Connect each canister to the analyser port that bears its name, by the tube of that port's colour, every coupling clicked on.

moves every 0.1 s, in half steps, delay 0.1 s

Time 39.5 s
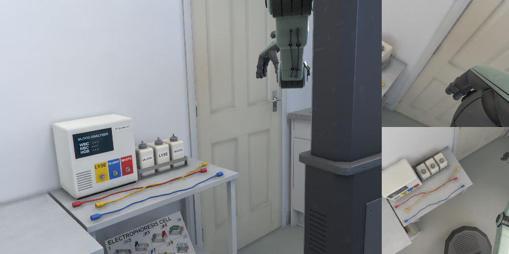C511 R586517642500600500451500587115t519487648i527625649m505626650r484626645e585511553

hold
Rm500498500
Ri497500500m500477498r500488501
Ri495500500m501448482r500451492
Ri493500499m502436455r502430465
Rm502454450r503441438
Rm502480464r504472445
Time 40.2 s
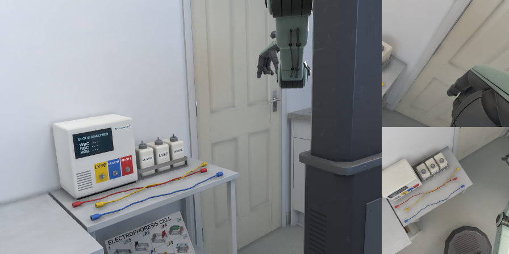C511 R586517642500600500451500587086t519487648i521622649m506563618r484563624e585511552

Rm501495486
Rm500498492r500500491
Rm500500494
Rm500500496 B500500505
B500500517
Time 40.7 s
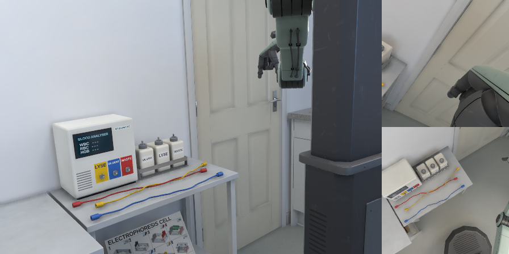C511 R586517642500600500451500587080t520487647i520621650m508552590r487548580e585511552

B500500532
R494500499 B500500543
B500500546
R496500500 B500500541
B500500529
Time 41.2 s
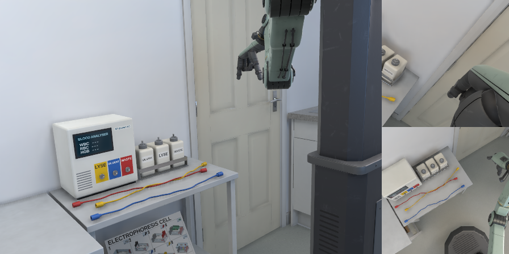C511 R559517643500600500440500580080t520487647i520621650m508553590r487548580e572511554

B500500513
R508498501 B506500502
B517500498
R498502504 B530500499
B541500499
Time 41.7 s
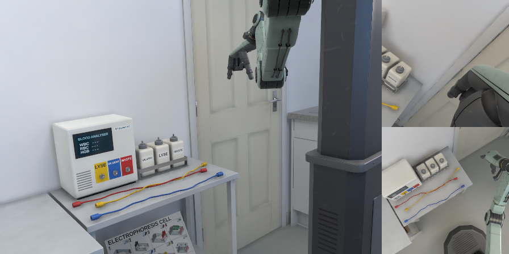C511 R551516645500600500437499577080t520487647i520621650m508553590r487548580e565511556

B548500499
B552500500
B552500500
B550500500
B543500500
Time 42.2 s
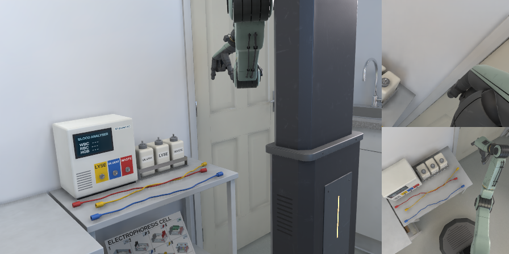C511 R532517667500600500437500577080t520487647i520621650m508553590r487548580e549511576

B533500500
B521500500
hold
hold
hold
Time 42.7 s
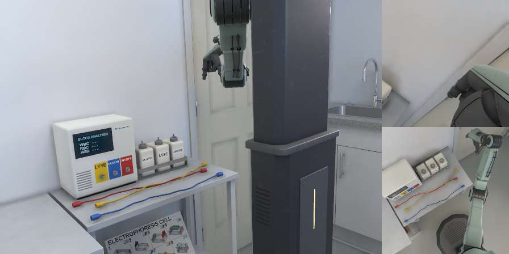C511 R524517678500600500437501577080t520487647i520621650m508553590r487548580e539510589

hold
hold
hold
hold
hold
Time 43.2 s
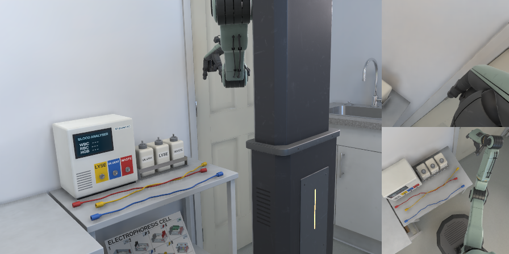C511 R524517677500600500437500577080t520487647i520621650m508553590r487548580e539511588

hold
hold
R478516480500502502500t500502500i500499500
R458532455498506504500t500505501i500496500
R443546434497508506500t500508501i500493500
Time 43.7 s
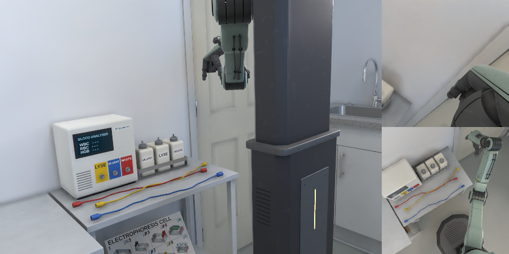C511 R522519674499600500438500578077t520488648i520618651m508553590r487548580e538513587

R432552422497510506500t500509501i500494499
R426556418497512506500t500510500
R424558418497510508500t500511500i500495499
R426558418495510508500t500511500i500493500
R428558420495510508500t500509499i500491496
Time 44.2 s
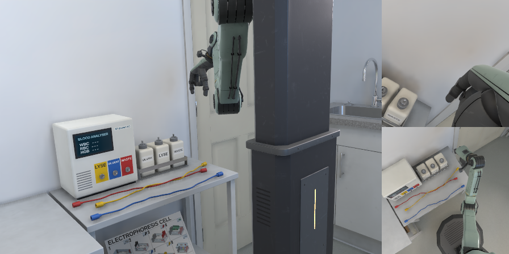C511 R502534652493600499446497584057t520504649i520607650m508553590r487548580e529533569

R428558420495510508500t500510493i500490490
R426556418495510508500t501511485i501490485
R424556420497510508500t502510483i502491484
R424558420497510508500i502491490
R424558422495512508500t501506494i501491496
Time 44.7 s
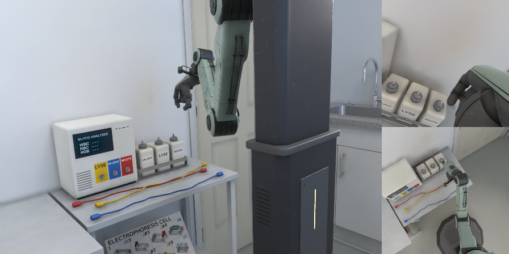C511 R482550629486599497456496590031t522521633i522590632m508553590r487548580e521548544

R424558424495512508500t500505497i500497499
R424558424497510508500i500496500
R421558425497510508500t500501499i500498500
R419556427497510508500t500501500
R419558427497510508500t500504500
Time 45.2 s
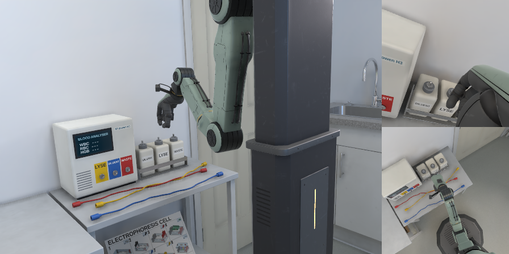C511 R460565608479598496466497594022t522526629i523582630m508552590r487548580e520555520

R419558427497510508500t501504499i501496499m500500499r500500499
R419558427497510508500t500501500i500499500m500500499
R417558429497510508500m501500500
R417558429497510508500t500501500i500502500m500500501
R417558429497508508500i500501500r500500501
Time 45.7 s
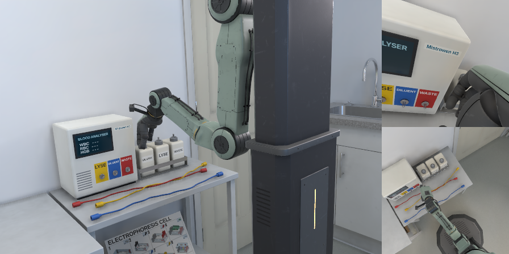C511 R437582588473596496476497597019t522529629i523581630m508552589r487548579e524557508

R419558431497508506500
R419560433497510508500
R416562435497510510500
R416566437497512510500
R416566443497514510500
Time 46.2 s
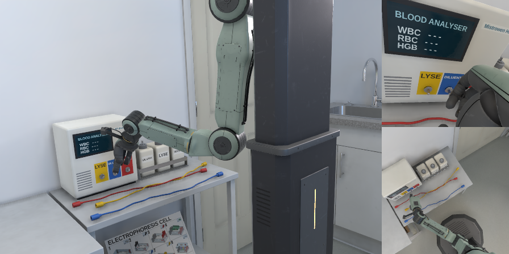C511 R414599569466594497485498599017t522531628i523582630m508552590r487548580e521557507

R420566453495512508500
R425560464495510508500
R436548475497508506500
R453534485500506504500
R475516493
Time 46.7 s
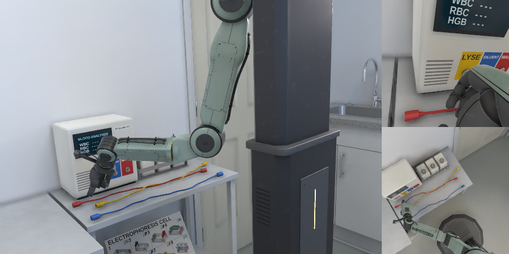C511 R393615558460592499496499600017t522531628i523582630m508552590r487548580e506555509

R492504499
hold
hold
hold
hold
R488508503
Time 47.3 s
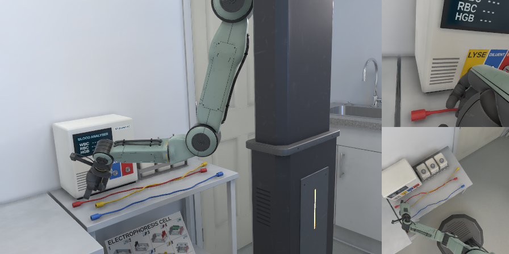C511 R391616557460591499496500600017t522531628i523582630m508552590r487548580e503554509

R475518505
R467522507
R467522507498498500500
R467520507
R469522507
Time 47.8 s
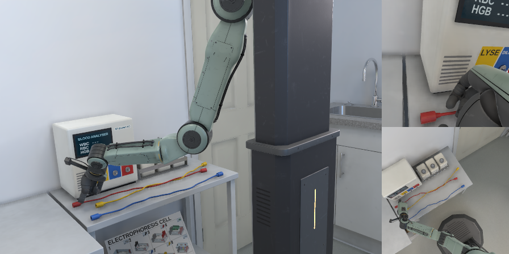C511 R385621559460592498496500600017t522531628i523582630m508552590r487548580e495551511

R479528504
R492530499500498500500
R507522489500486502500
R520510480500476502500
R529500477500470500500
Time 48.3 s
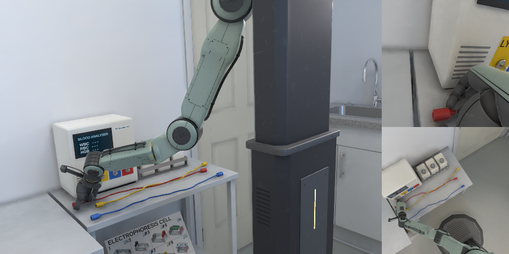C511 R381628558460591496491501600017t522531628i523582630m508552590r487548580e490549512

R526492479500466502500
R515484490498466504500
R504476502497466506500
R503476510497466506500
R508482515497468506500t500503500i500497499m500500499r500500499
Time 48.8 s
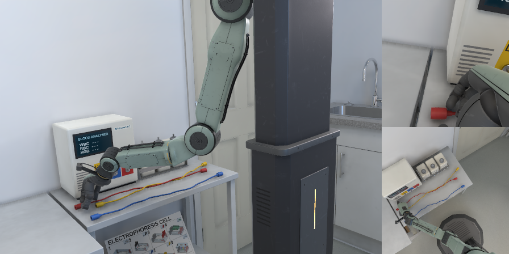C511 R386624554461590483461501592017t522531628i523582630m508552590r487548580e503554512

R512486519497470506500t500500501i500499500
R516488520497470506500t500502500
R516492520498472504500t500504499i500496499m500500499r500500499
R510494515498480504500t500501500i500499500m500500501r500500501
R503496506t500501500i500498500m500500501
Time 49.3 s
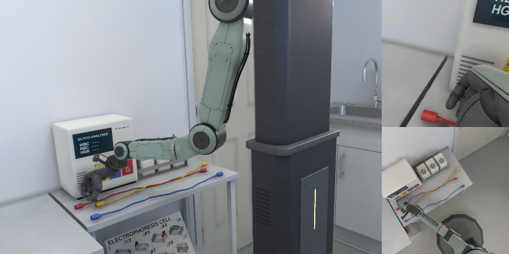C511 R389621558464588470436500577014t522533628i523580630m508552589r487548579e506554515

Rt501506498i501494498m500500498r500500498
Rt500499500i500499500m500501500r499500500
Rt500499501i500501501m500500501r500500501
R494508495r500500501
R485520490500506500500
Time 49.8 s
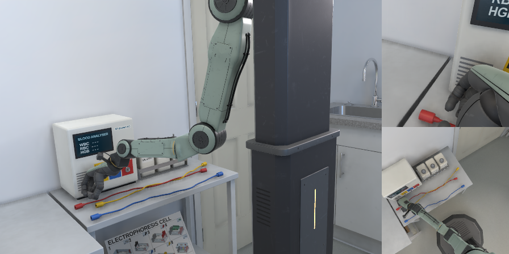C511 R390620559464587468433500575011t522535628i524577630m508553589r486548579e506554516

R477528486500510500500
R473530485500508500500
R477526488t500504500i500497500
R485520490500502500500t500505500i500495500
R490512495
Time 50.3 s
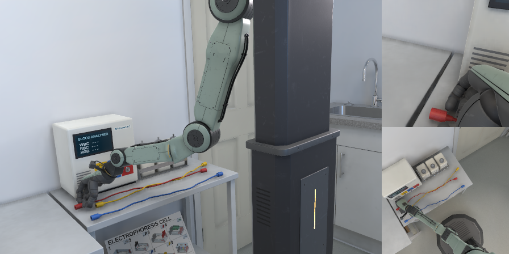C511 R384627556462587469437500578011t522535629i524578631m508552590r487548580e501553516

Ri501495500
Rt500501498i501496498m500500499
Rt501511494i503486493m500500497r500500497
Rt502515492i503484491m500499496
Rt501511496i502488495m500500496r500500496
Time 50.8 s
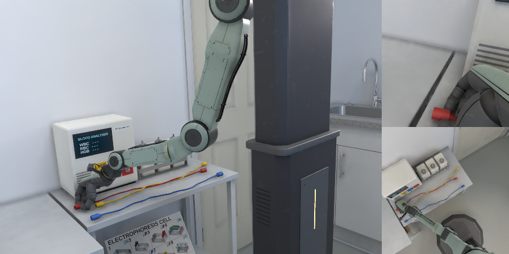C511 R383629555462587470438500578004t523539628i525572630m508552589r487549579e500552517

Rt501511496m500500496r500500497
R502486500500508500500m500500496r500500497
R506462499500520500500t501512495i502488494m500500496r500500497
R508438501502528502500t502513494i502487493m500500496r500501497
R512416503502530502500t502516492i502484491m500500496r500501497
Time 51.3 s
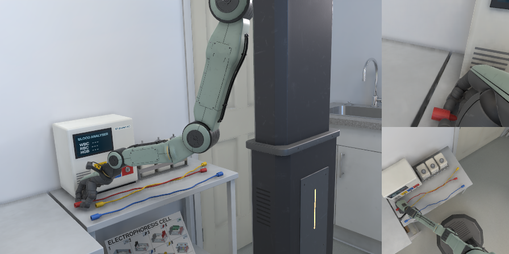C511 R383625555460587472444501583003t522540628i525571630m508552582r487549573e502553515

R517402506500532500500t502520490i503481488m500500496r500501497
R521394508500538500500t503522489i505478487m500501497r500501497
R525390511500546502500t503524487i505476485
R538404520500552502500t504525486i505475484m500502499r500501498
R551424530502554502500r500501499
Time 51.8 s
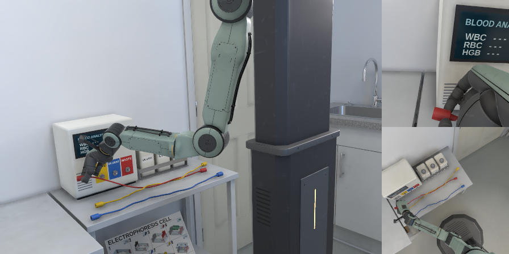C511 R388598558451587488476499597002t522540627i524571630m508553577r487550569e509555509

R566454543502554500500i505476484
R579480557500556500500
R588502566500556502500
R593516572500554502500
R595524574500550500500
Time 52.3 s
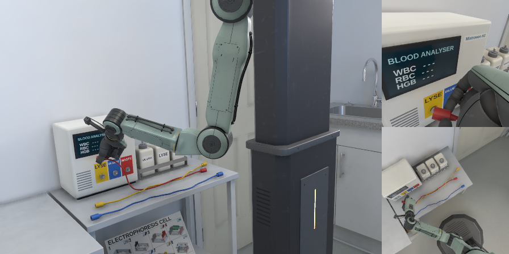C511 R407587572450585515527499596003t522540627i524571630m508554576r487551568e512556508

R593528574500548498500
R577538570500550500500
R556550564502554500500
R527560549502548500500
R498564534500540500500
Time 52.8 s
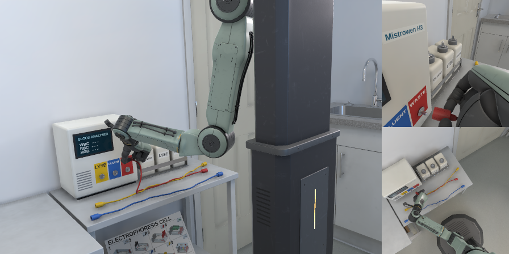C511 R430596592461585536569500573003t522540627i524571630m508554576r487551568e511555511

R485562525500530498500
R484554518500522498500
R489536513500514500500
R495514506
Rt503524487i505477485m500500499r500501499
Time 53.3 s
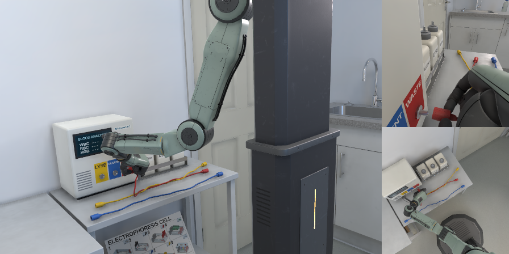C511 R428611599472584546585500552003t522540627i524571630m508554576r487551568e496551518

Rt503520490i504480488m500500498r500501498
Rt502516492i503484491m500501497
Rt502512495i502488494r500501498
Rt502511495m501500500r499500500
Rm500499501r500500501
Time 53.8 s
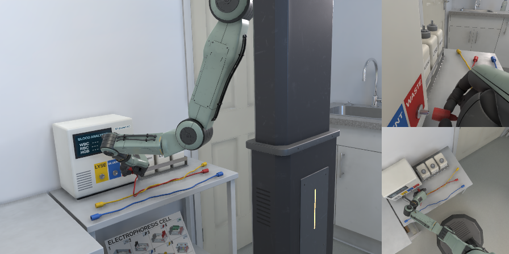C511 R428612599472584546585500552004t522540628i524571630m508555573r486552566e496551518

R502502502
R502508504
R499510508
R495504510
R493500509t501512495m500500501r500499501
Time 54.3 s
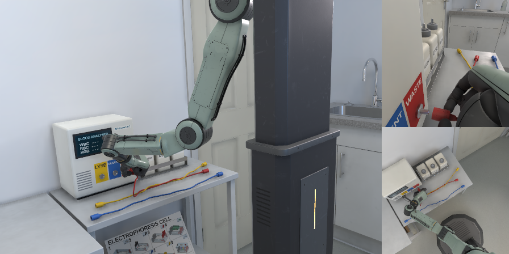C511 R428613600472584546585500552004t522540628i524571630m508554574r486552567e496550519

R493498507
R493496507
R491492509
R489492511500502500500t502513495i503487493
R487496513t503516493i503484491
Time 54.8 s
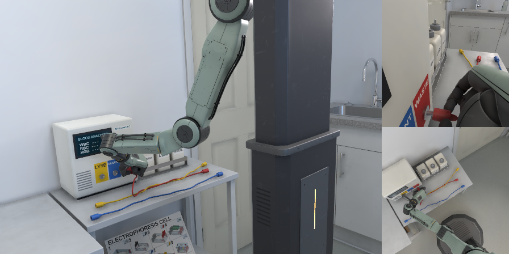C511 R426612602472584546585500552004t521540627i524571630m508554575r486552567e493549520

R484498516500502500500t504519491i503481489
R484496516t505522489i504479487
R482496518500502500500t506524488i505477486
R478496522500502502500t506526486i504475484
R477494524500502502500
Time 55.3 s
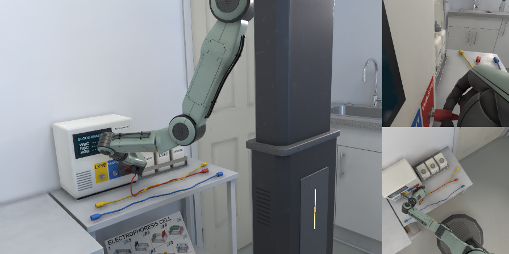C511 R425612604474585546587499550003t518541627i524571630m508554575r486552567e490548522

R475494526500502500500
R475496526500502500500
R482496520
hold
hold
